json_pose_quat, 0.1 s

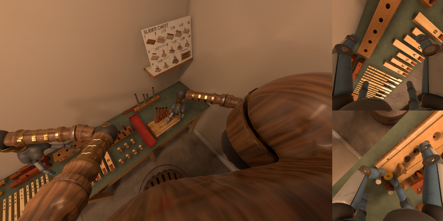R 535 -344 841, -3 6 -100, 96 29 -1, 20, tips 0 -20 178, 117 0 177, 4 19 177, -116 0 177. L 536 540 981, 0 0 -100, 0 -100 0, 195, tips 0 110 179, 110 0 179, 0 -110 179, -110 0 179. Base. Head -25 56. Camera 100 -33 1715, 50 -23 -83, -42 -91 0
{"right": {"position": [0.535, -0.344, 0.841], "rotation": [0.028, -0.594, -0.804, -0.016], "gripper": 0.020, "thumb": [0.000, -0.020, 0.178], "index": [0.117, 0.000, 0.177], "middle": [0.004, 0.019, 0.177], "ring": [-0.116, 0.000, 0.177]}, "left": {"position": [0.536, 0.540, 0.981], "rotation": [0.001, -1.000, 0.000, 0.001], "gripper": 0.195, "thumb": [0.000, 0.110, 0.179], "index": [0.110, 0.000, 0.179], "middle": [0.000, -0.110, 0.179], "ring": [-0.110, 0.000, 0.179]}, "base": [0.000, 0.000, 0.000], "head": [-0.438, 0.980]}

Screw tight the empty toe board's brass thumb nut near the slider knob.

{"right": {"position": [0.536, -0.337, 0.841], "rotation": [0.029, -0.629, -0.777, -0.022], "gripper": 0.005, "thumb": [0.001, 0.010, 0.157], "index": [0.115, 0.000, 0.177], "middle": [-0.006, -0.021, 0.146]}, "left": {"position": [0.536, 0.541, 0.980]}, "base": [0.000, 0.000, -0.001], "head": [-0.435, 0.980]}
